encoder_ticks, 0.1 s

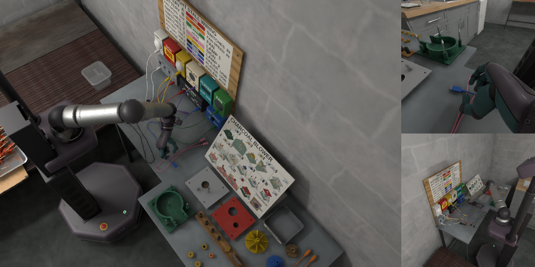R joints 45 70 35 90 102 -89 33, 408 -306 45, 5 -59 -81, -99 -15 4, 13, tips 17 27 108, 17 67 108, 6 44 73, -10 40 65, -21 39 59. Torso joints 754. Base. Camera 27 -1000 1634, 32 39 -87, 79 -61 1
2558,2846,2452,3074,3209,1039,2419,13,17,27,108,17,67,108,6,44,73,-10,40,65,-21,39,59,754,0,0,2048

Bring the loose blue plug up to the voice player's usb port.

2572,2860,2449,3082,3213,1055,2409,13,17,27,106,17,67,108,6,44,74,-10,40,66,-21,39,60,754,0,0,2048
